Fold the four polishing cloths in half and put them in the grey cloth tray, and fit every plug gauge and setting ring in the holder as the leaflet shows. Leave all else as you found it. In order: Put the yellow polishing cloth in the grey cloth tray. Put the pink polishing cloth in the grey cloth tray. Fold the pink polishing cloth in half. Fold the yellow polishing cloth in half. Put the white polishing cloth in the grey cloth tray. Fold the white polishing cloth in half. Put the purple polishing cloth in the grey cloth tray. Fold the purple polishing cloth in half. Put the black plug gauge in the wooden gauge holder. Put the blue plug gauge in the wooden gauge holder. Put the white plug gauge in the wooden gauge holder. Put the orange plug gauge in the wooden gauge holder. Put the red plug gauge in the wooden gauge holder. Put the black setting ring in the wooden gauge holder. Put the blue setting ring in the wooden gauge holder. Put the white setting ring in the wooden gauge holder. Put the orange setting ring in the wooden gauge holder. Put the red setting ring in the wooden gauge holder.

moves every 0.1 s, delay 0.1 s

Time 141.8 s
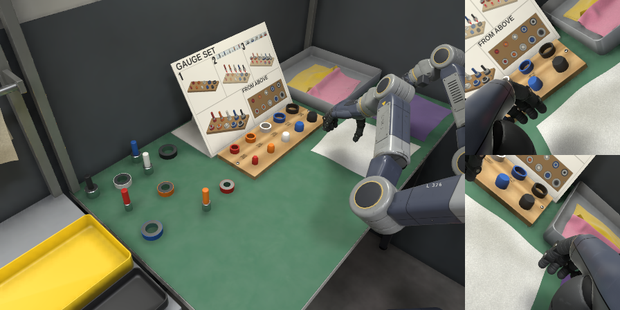C541 R621675500495600496418499557063t515508624i521585626m504586626r487586621l473588609e658665425 L585672469505600508565503424062t515492624i521415625m504414626r487414622l472412610e574646373

R502518498 L513518485499501500500
R501518499 L508524490
R500517499 L503525495499500500500
R500514499500499500500 L501522498
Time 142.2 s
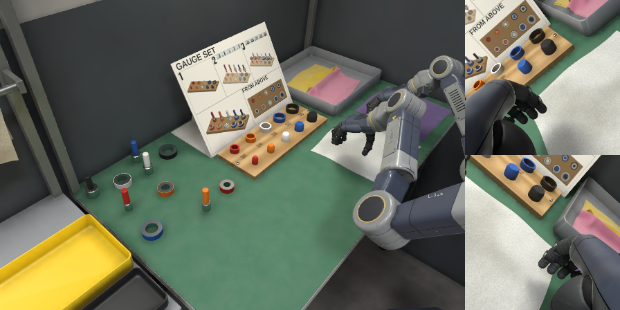C541 R621683499495600495417499556063t515508624i521585626m504586626r487586621l473588609e662667422 L590681464504600506564502424062t515492624i521415625m504414626r487414622l472412610e577651368

R501510499 L501516499
R501507499 L501511499
L500506499
R500500499
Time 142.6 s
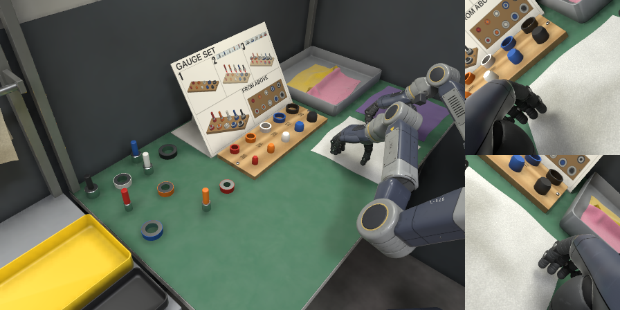C541 R621688499495600495417499555063t515508624i521585626m504586626r487586621l473588609e664668422 L590687464504600506565502424062t515492624i521415625m504414626r487414622l472412610e578653367

hold
hold
R501500499 L501500499
R501502499 L501502499
R500503499 L501503499
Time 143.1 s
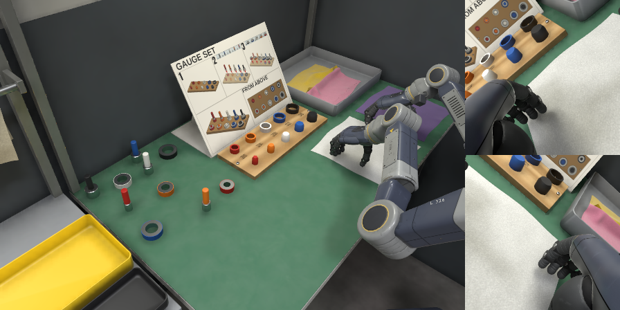C541 R622688499495600495417499555063t515508624i521585626m504586626r487586621l473588609e664668421 L590688463504600506565502424062t515492624i521415625m504414626r487414622l472412610e578653367

R500503499 L501503499
R500503499 L500502500
R500504499 L500503500
R500505499
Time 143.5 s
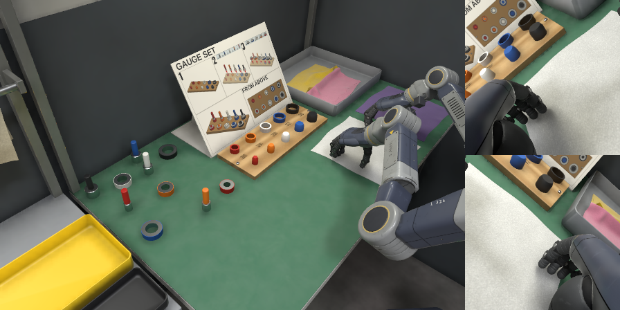C541 R621690499495600495417499555063t515508624i521585626m504586626r487586621l473588609e665668421 L590689464504600506564502424062t515492624i521415625m504414626r487414622l472412610e579654367

R501505499 L501502499
R501505498 L501502499
R501504499
R501503499
